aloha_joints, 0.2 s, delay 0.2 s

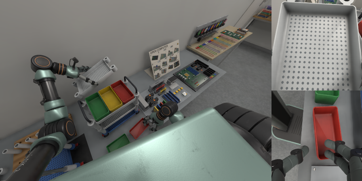R joints -34 14 135 36 -96 -7, 233 -169 92, -1 42 -91, 94 32 13, 30, tips 0 -24 145, 12 23 146, -12 23 147. L joints 43 2 79 53 -107 36, 611 75 322, 7 -75 -66, -98 -18 11, 126, tips 0 87 138, 12 -86 139, -12 -89 137. Torso joints 756. Base. Head -22 55. Camera 121 -28 755, 53 -21 -82, -37 -93 0
[0.744, 0.031, 1.381, 0.924, -1.871, 0.621, 1.00, 0.000, 0.087, 0.138, 0.012, -0.086, 0.139, -0.012, -0.089, 0.137, -0.591, 0.245, 2.360, 0.632, -1.672, -0.116, 0.23, 0.000, -0.024, 0.145, 0.012, 0.023, 0.146, -0.012, 0.023, 0.147, 0.756, 0.000, 0.000, 0.000, -0.384, 0.960]

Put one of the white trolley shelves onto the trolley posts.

[0.872, 0.087, 1.428, 1.129, -1.896, 0.819, 1.00, 0.000, 0.061, 0.148, 0.012, -0.067, 0.147, -0.012, -0.067, 0.146, -0.594, 0.245, 2.362, 0.632, -1.670, -0.118, 0.24, 0.000, -0.024, 0.145, 0.012, 0.024, 0.146, -0.012, 0.023, 0.146, 0.756, 0.000, 0.000, 0.000, -0.383, 0.960]
